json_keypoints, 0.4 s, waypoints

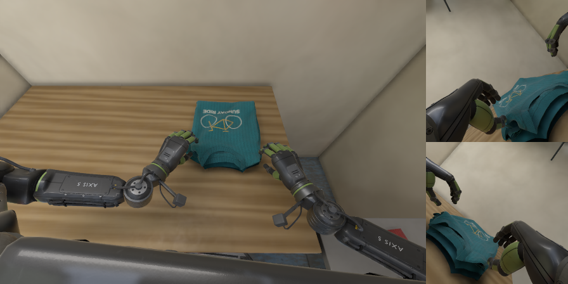R 395 -134 126, 62 32 -71, 64 32 70, 35, tips 15 22 124, 21 72 126, 4 72 125, -12 72 122, -28 74 109. L 416 111 127, 64 -28 -72, -66 27 -70, 35, tips 15 -22 124, 21 -71 125, 4 -72 125, -13 -72 122, -28 -74 109. Base. Head 6 54. Camera 94 7 624, 58 6 -81, 10 -100 0
{"right": {"points": [320.6, -171.9, 211.2, 377.9, -142.3, 106.3, 412.9, -124.7, 144.8], "thumb": [14.9, 22.1, 124.4], "index": [20.9, 71.8, 125.6], "middle": [3.7, 72.0, 125.3], "ring": [-12.4, 71.8, 121.5], "little": [-27.6, 74.3, 109.0]}, "left": {"points": [339.4, 143.6, 213.4, 398.1, 117.9, 108.3, 434.3, 103.1, 146.4], "thumb": [15.1, -22.0, 124.2], "index": [20.7, -71.5, 125.4], "middle": [4.2, -71.7, 125.3], "ring": [-12.9, -72.3, 122.0], "little": [-27.6, -74.3, 108.9]}, "base": [0.0, 0.0, 0.000], "head": [0.098, 0.950]}

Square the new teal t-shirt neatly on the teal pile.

{"right": {"points": [325.4, -172.1, 213.7, 381.9, -143.1, 108.2, 417.5, -125.7, 146.4], "thumb": [14.9, 22.2, 124.4], "ring": [-12.3, 71.9, 121.5], "little": [-27.6, 74.3, 108.9]}, "left": {"points": [340.5, 142.3, 214.4, 397.7, 117.4, 108.4, 434.4, 102.3, 145.6], "thumb": [15.1, -22.3, 124.0], "index": [20.9, -72.3, 125.1], "middle": [4.2, -71.5, 125.2], "ring": [-12.8, -72.4, 122.0], "little": [-27.5, -74.4, 108.9]}}
